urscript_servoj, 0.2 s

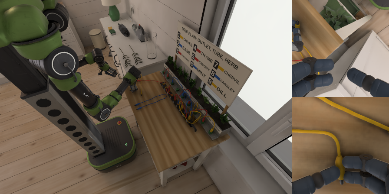R joints -34 0 99 38 -86 118, 370 61 765, -7 -2 -100, 17 -98 0, 3, tips 0 -9 126, 12 11 131, -12 11 130. L joints -7 -40 142 -18 -103 -44, 271 211 840, 44 -21 -87, -52 73 -44, 17, tips 0 18 130, 12 -17 130, -12 -17 130. Torso joints 600. Base. Camera 244 -739 1608, 18 62 -77, 92 -38 -9
servoj([-0.5965, 0.0084, 1.7328, 0.6548, -1.4957, 2.0519]) # right
rq_move(249) # right
set_thumb([0.000, -0.009, 0.126]) # right
set_index([0.012, 0.011, 0.131]) # right
set_middle([-0.012, 0.011, 0.130]) # right
servoj([-0.1148, -0.7041, 2.4841, -0.3183, -1.7982, -0.7724]) # left
rq_move(220) # left
set_thumb([0.000, 0.018, 0.130]) # left
set_index([0.012, -0.017, 0.130]) # left
set_middle([-0.012, -0.017, 0.130]) # left
set_torso([0.600])
set_base([0.000, 0.000, 0.0000])

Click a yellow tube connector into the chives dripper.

servoj([-0.5970, 0.0081, 1.7275, 0.6548, -1.4896, 2.0465]) # right
rq_move(255) # right
set_thumb([0.000, -0.007, 0.125]) # right
set_index([0.012, 0.010, 0.130]) # right
set_middle([-0.012, 0.009, 0.129]) # right
rq_move(219) # left
set_thumb([0.000, 0.018, 0.129]) # left
